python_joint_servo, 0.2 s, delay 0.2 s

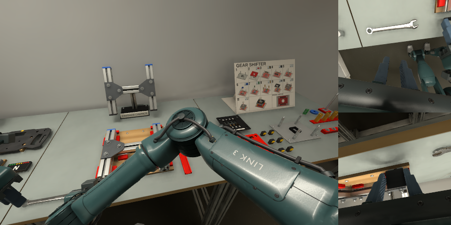R joints 82 -21 -118 86 -139 86 -59, 403 161 892, 72 0 -70, -1 100 0, 39. L joints 91 81 -94 125 88 -87 -156, 349 335 992, 0 0 -100, -35 -94 0, 24. Torso joints 439. Base. Camera 116 -16 1382, 79 -15 -59, -18 -98 0
right.servo_j([1.436, -0.367, -2.052, 1.502, -2.419, 1.495, -1.030])
right.gripper.move(0.039)
left.servo_j([1.583, 1.406, -1.634, 2.183, 1.543, -1.526, -2.717])
left.gripper.move(0.024)
torso.move(0.439)
base.move(0.000, 0.000, 0.000)

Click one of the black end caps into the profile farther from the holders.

right.servo_j([1.418, -0.371, -2.072, 1.473, -2.431, 1.469, -1.032])
right.gripper.move(0.029)
